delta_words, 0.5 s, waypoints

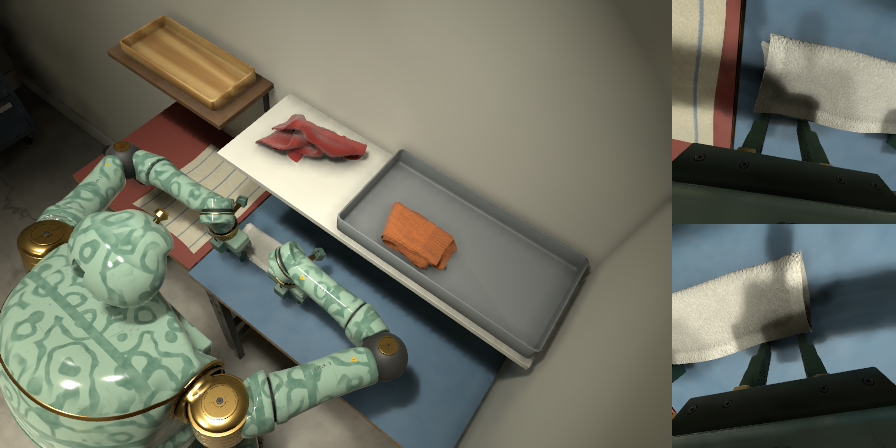R -52 1160 524, 1 100 9, 79 5 -61, 39. L -208 1160 639, 8 100 3, 79 -5 -62, 39. Base. Camera 1960, 4 84 54, 100 -5 0

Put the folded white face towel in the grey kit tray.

R left 5 up 26 near 1 tipaway 1 L left 6 up 25 tipaway 1 tipright 1 B500500500
